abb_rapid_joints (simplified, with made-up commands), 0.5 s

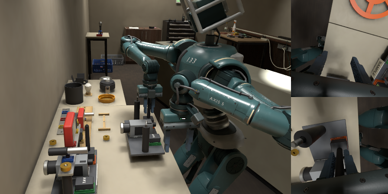R joints 97 31 -100 139 -91 81 -166, 256 -82 134, 0 1 -100, -100 -6 0, 22. L joints 112 100 -96 141 99 -103 -47, 249 359 203, 0 1 -100, 100 2 0, 57. Torso joints 402. Base. Camera 480 1034 628, -17 -92 -35, -99 17 4
T_ROB_R: MoveAbsJ [97.4,31.0,-100.2,138.8,-90.8,80.7,-166.3], v10, fine, tool0;
T_ROB_R: g_MoveTo 21.8;
T_ROB_L: MoveAbsJ [112.0,100.2,-96.2,140.8,99.2,-102.9,-46.9], v10, fine, tool0;
T_ROB_L: g_MoveTo 57.4;
Set_torso [401.7];
Set_base [0.0,0.0,0.0];

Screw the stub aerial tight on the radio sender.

T_ROB_R: g_MoveTo 13.5;
Set_base [-0.2,0.0,0.0];
